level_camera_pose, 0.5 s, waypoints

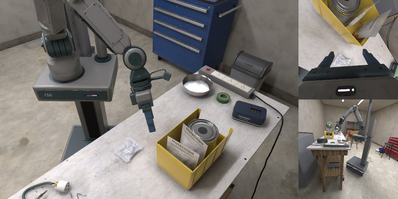R 10 560 509, 24 89 -38, 4 -40 -92, 92. Camera 1589, 0 67 74, 100 -1 0
R503640377524589462504460408092

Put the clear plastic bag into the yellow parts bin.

R490652377491594466552476418092
